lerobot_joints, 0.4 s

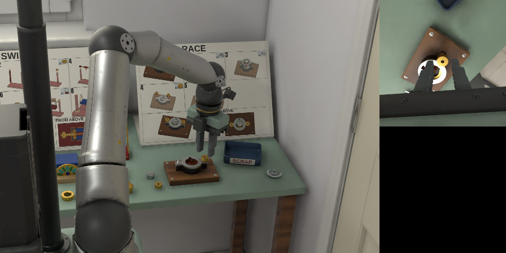R joints -84 44 -45 93 35 59 170, 366 453 79, 0 0 -100, 62 -79 0, 28. Torso joints 399. Camera -40 -990 995, 21 85 -49, 98 -22 4
{"j1.pos": -84.5, "j2.pos": 43.9, "j3.pos": -44.9, "j4.pos": 92.7, "j5.pos": 35.3, "j6.pos": 58.5, "j7.pos": 170.2, "grip.pos": 26, "t1.pos": 399.1}

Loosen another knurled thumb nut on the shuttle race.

{"j1.pos": -84.8, "j2.pos": 45.5, "j3.pos": -45.3, "j4.pos": 93.2, "j5.pos": 37.2, "j6.pos": 57.4, "j7.pos": 168.7, "grip.pos": 26, "t1.pos": 399.1}
